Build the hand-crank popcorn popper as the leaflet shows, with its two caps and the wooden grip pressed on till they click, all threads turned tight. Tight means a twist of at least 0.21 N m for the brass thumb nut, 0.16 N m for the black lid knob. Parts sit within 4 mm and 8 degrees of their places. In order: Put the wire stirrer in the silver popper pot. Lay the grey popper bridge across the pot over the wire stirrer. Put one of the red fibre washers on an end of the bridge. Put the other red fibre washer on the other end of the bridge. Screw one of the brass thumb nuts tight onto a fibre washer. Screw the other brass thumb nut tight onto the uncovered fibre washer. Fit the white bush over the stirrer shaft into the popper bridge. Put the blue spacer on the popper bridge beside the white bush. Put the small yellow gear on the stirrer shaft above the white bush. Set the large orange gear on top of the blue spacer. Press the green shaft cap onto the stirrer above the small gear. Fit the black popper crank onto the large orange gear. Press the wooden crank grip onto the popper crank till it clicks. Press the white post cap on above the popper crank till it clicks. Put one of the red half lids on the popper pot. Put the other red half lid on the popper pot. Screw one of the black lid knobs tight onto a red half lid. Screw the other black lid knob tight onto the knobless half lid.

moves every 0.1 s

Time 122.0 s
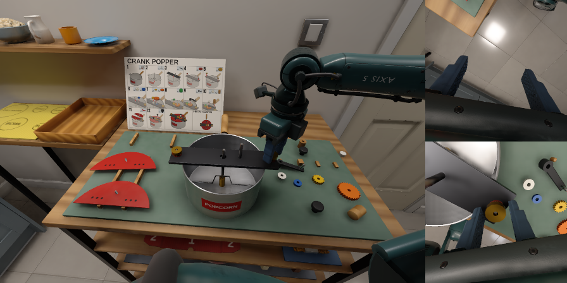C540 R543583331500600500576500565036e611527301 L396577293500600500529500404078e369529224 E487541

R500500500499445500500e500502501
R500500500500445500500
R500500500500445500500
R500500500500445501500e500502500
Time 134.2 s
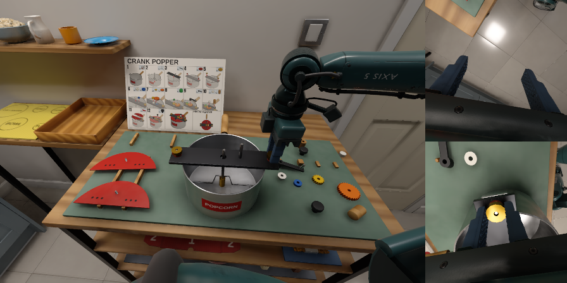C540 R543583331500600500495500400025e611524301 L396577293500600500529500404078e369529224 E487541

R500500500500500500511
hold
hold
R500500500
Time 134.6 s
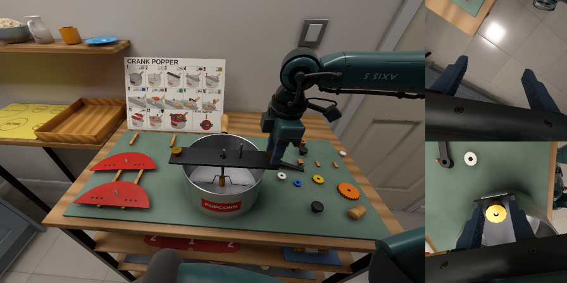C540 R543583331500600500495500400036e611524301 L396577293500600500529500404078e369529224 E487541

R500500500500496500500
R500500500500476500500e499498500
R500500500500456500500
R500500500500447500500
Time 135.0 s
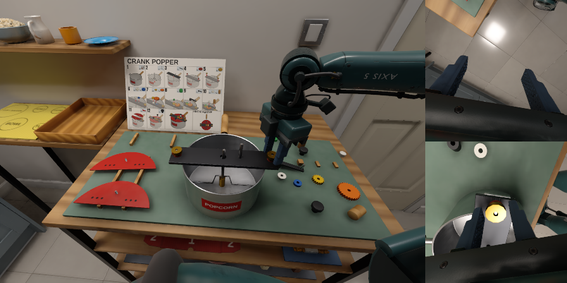C540 R543583331500600500539500408036e611524301 L396577293500600500529500404078e369529224 E487541

R500500500499445500500
R500500500499445500500e500501501
R500500500500446500500
R500500500500446501500
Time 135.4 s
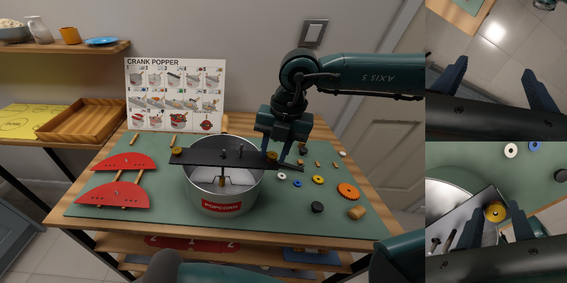C540 R543584331500600500594500467036e611525301 L396577293500600500529500404078e369529224 E487541

R500500500500445501500
R500500500500445500500e500500500
R500500500500445500500
R499500500500445501500
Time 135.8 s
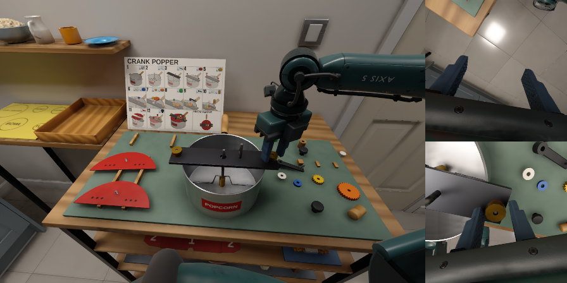C540 R543583331500600500588500548036e611526301 L396577293500600500529500404078e369529224 E487541

R500500500500446501500
R500500500500445500500e499501501
R500500500500445500500
R500500500500445500500
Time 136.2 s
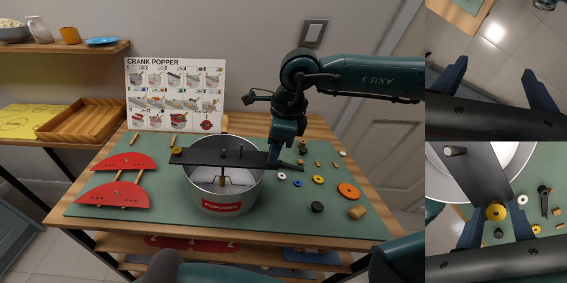C540 R543583331500600500524500597036e611528302 L396577294500600500529500404078e369529224 E487541

R500500500500445500500
R500500500500445500500e501502500
R500501500499445500500
R500500500499445500500
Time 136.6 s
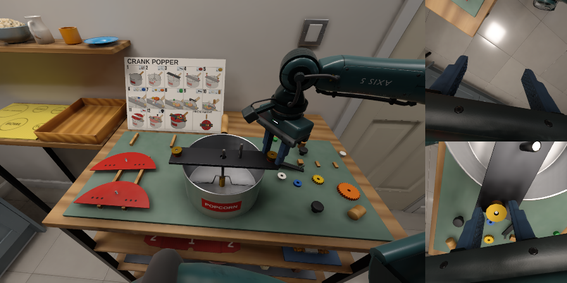C540 R543584331500600500444500583036e611530302 L396577293500600500529500404078e369529224 E487541

R500500500500445501500e499500500
R500500500500445501500
R500500500500446500500
R500500500500446500500
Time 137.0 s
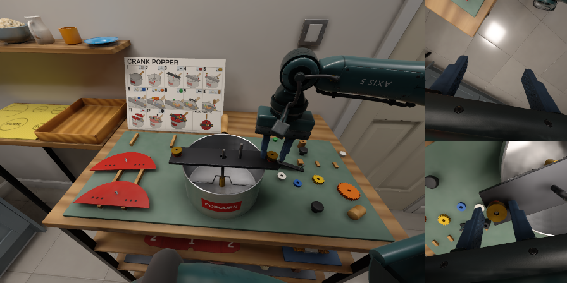C540 R543584331500600500401500514036e611530302 L396577293500600500529500404078e369529224 E487541

R500500500499445500500
R500500500500445500500e500500500
R500500500500449501500
R500500500500468500500
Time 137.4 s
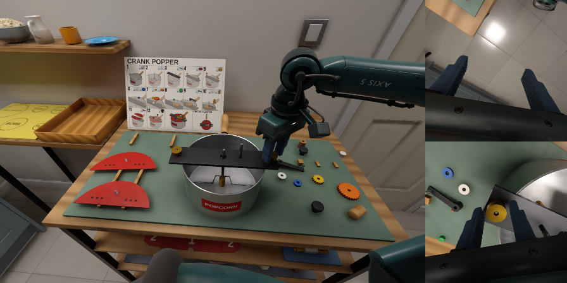C540 R543583331500600500419500441036e611531302 L396577293500600500529500404078e369529224 E487541

R500500500500489500500
hold
R500500500500500500464
hold
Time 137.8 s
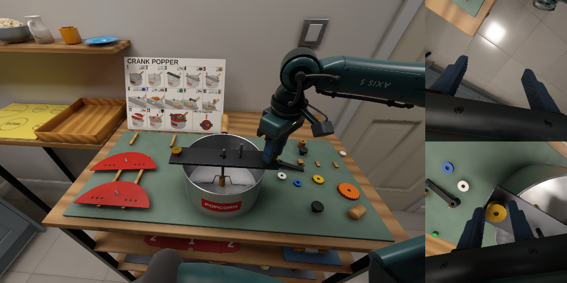C540 R543583331500600500422500438030e611532302 L396577293500600500529500404078e369529224 E487541

hold
hold
R500500500500504500500
R500500500500524500500
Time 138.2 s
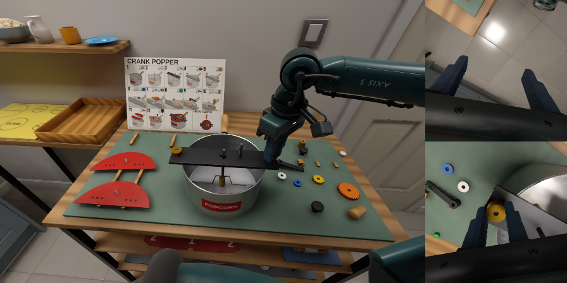C540 R543583331500600500417500444025e611532302 L396577293500600500529500404078e369529224 E487541

R500500500500544500500
R500500500500553499500e501495499
R500500500500555499500
R501500500500555499500
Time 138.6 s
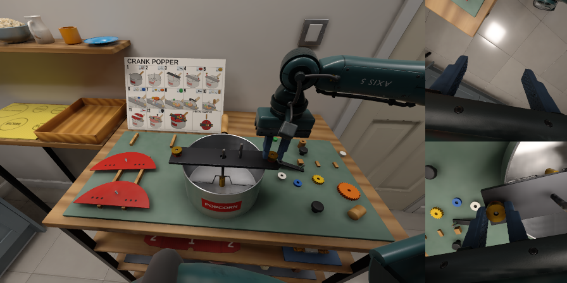C540 R543583331500600500402500520025e611531302 L396577293500600500529500404078e369529224 E487541

R501500500500555499500
R501500500500555499500e498494500
R501500500500555499500
R501500500500555499500
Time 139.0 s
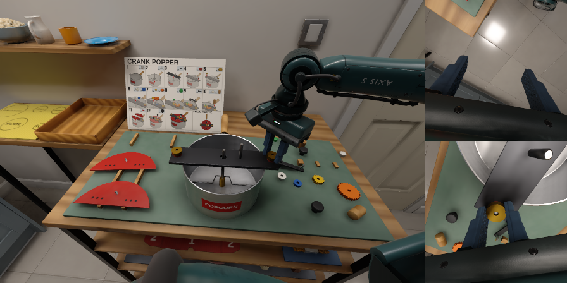C540 R543584331499600500440499580025e611529302 L396577294500600500529500404078e369529224 E487541

R501500500500555499500
R501500500500555499500
R501500500499555499500e499495500
R501500500499555499500
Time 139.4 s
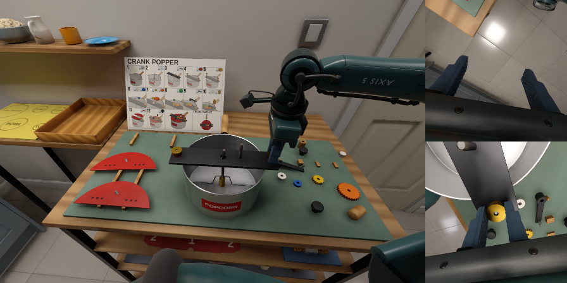C540 R543584331499600500529500596025e611529302 L396577293500600500529500404078e369529224 E487541

R501500500500555499500
R501500500500555499500
R501500500499555499500e499493499
R501500500499554499500
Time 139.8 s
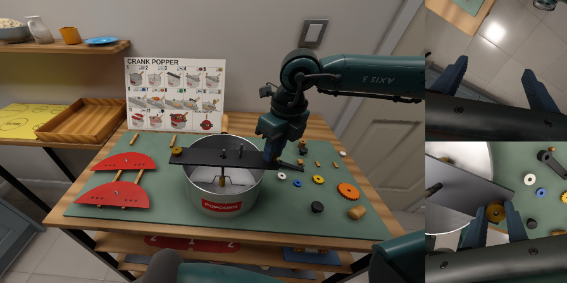C540 R543584331499600500591500542025e611527301 L396577293500600500529500404078e369529224 E487541

R501500500500555499500
R501500500500555499500
R501500500500555499500
R501500500500554499500e498495500
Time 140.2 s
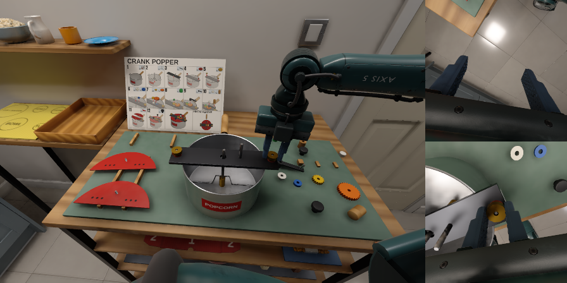C540 R543584331499600500592501461025e611526301 L396577293500600500529500404078e369529224 E487541

R501500500500555499500
R501500500500555499500
R501500500500555499500e498495500
R501500500499555499500
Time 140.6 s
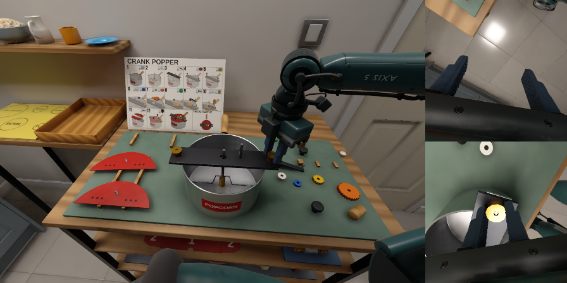C540 R543584331499600501534501406025e611524301 L396577293500600500529500404078e369529224 E487541

R501500500499552499500
R501500500499532499500
R501500500499511499500
hold
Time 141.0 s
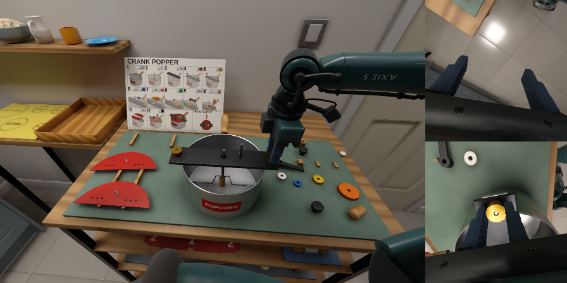C540 R543584331500600500495500400025e611524301 L396577293500600500529500404078e369529224 E487541

hold
R501500500500499499511
hold
hold
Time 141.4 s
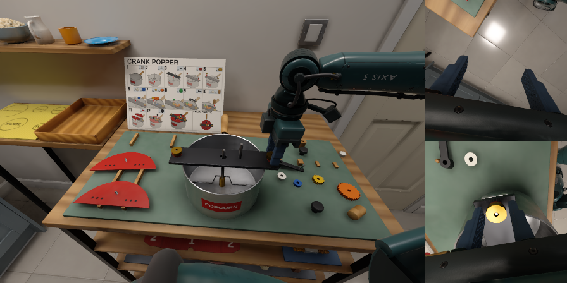C540 R543584331500600500495500400036e611524301 L396577293500600500529500404078e369529224 E487541

hold
R499500500500496500500
R500500500499478500500
R500500500499459501500e500500500
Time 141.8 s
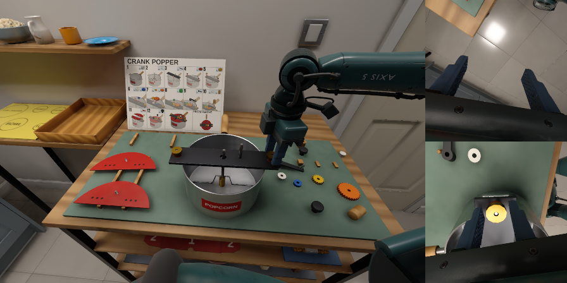C540 R543584331500600500510500400036e610524301 L396577293500600500529500404078e369529224 E487541

R500500500500451501500
R500500500500449500500
R500500500500448500500
R500500500500448501500e500502500
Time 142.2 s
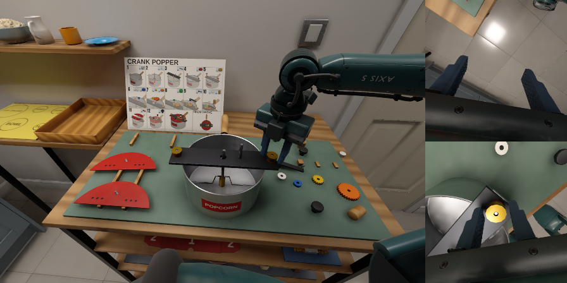C540 R543584331500600500582500443036e611526301 L396577293500600500529500404078e369529224 E487541

R500500499500448500500
R500500500500448500500
R500500500500449500500
R500500500500449501500e500503500
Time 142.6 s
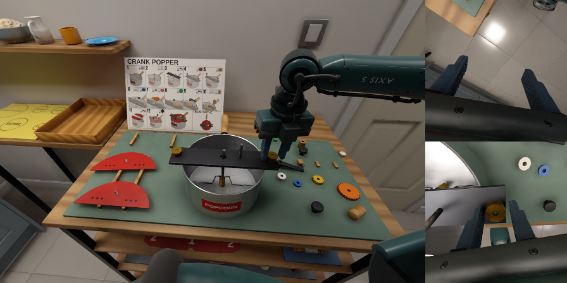C540 R543584331500600500600500508036e611527301 L396577293500600500529500404078e369529224 E487541

R500500500499448501500
R500500500500448500500
R500500500500449500500e500500500
R500500500500449500500
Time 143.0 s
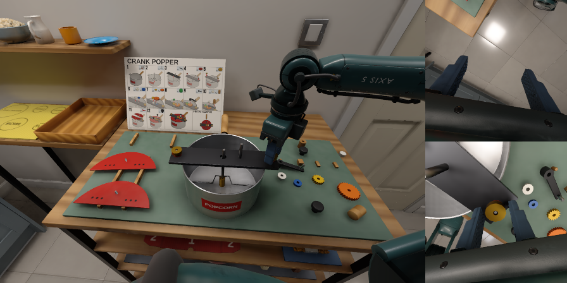C540 R543584331500600500557500582036e611527302 L396577293500600500529500404078e369529224 E487541

R499500500500449500500
R500500500500448501500
R500500500499448501500e500500500
R500500500500449500500
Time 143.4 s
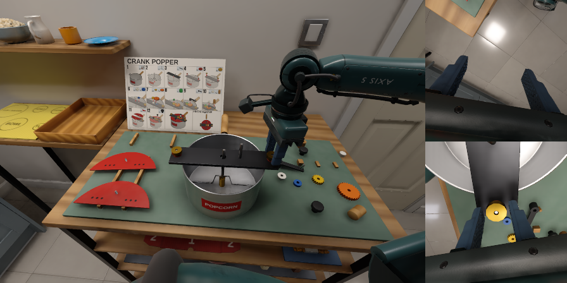C540 R543584331500600500482500598036e611529302 L396577294500600500529500404078e369529224 E487541

R500500500500448500500
R500500500500448500500
R500500500500449500500
R500500500500449500500e500500500
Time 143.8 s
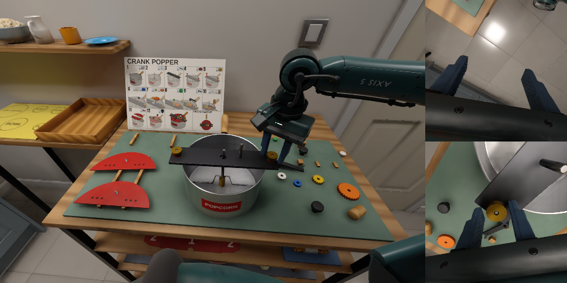C540 R543584331500600500418500557036e611530302 L396577293500600500529500404078e369529224 E487541

R500501500499449501500
R500500500499452501500
R500500500500470500500
hold
